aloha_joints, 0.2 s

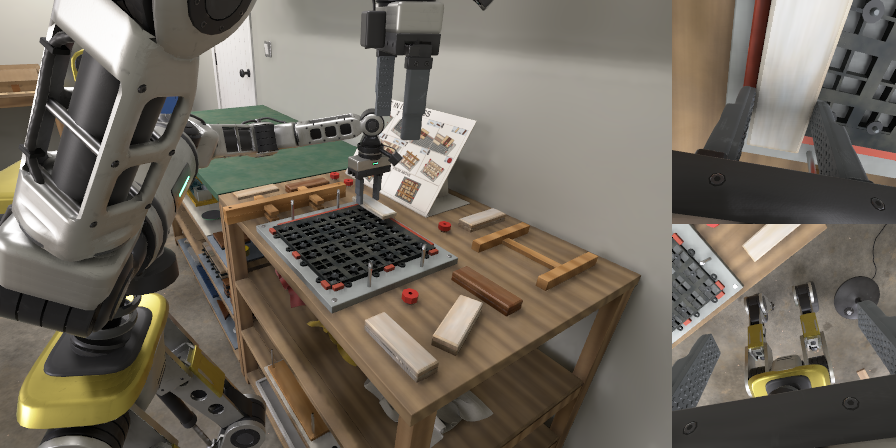R joints 152 15 -121 75 -32 100 -133, 395 -86 1258, 0 0 -100, 0 -100 0, 110. L joints 64 58 -52 76 73 -101 -55, 493 426 920, 0 0 -100, -92 -40 0, 45. Torso joints 392. Base. Camera 249 -558 1364, 14 88 -46, 99 -15 2
[1.116, 1.007, -0.914, 1.320, 1.270, -1.759, -0.956, 0.41, 2.650, 0.269, -2.117, 1.302, -0.564, 1.754, -2.314, 1.00, 0.392, 0.000, 0.000, 0.000]

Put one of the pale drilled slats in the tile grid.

[1.091, 1.010, -0.916, 1.325, 1.268, -1.733, -0.952, 0.33, 2.650, 0.269, -2.117, 1.302, -0.564, 1.754, -2.314, 1.00, 0.392, 0.000, 0.000, 0.000]
